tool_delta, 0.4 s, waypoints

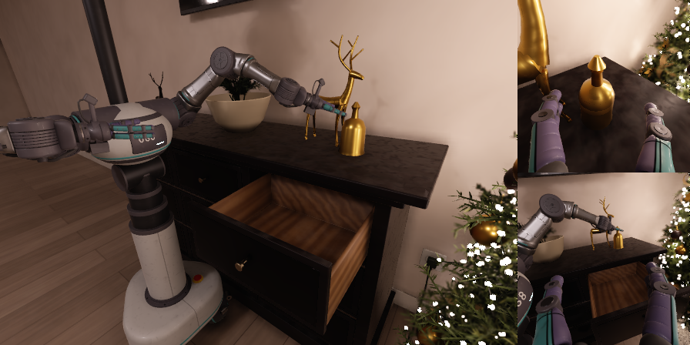R -249 117 530, 78 7 62, 61 5 -79, 83, tips 0 -50 96, 8 49 97, -8 49 97. L 236 156 808, 91 39 12, 12 2 -99, 83, tips 0 50 96, 8 -49 97, -8 -49 97. Camera 1120, -2 40 92, 100 4 0

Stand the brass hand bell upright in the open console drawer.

R500500500 L503494501506502496500i500500500m500500500
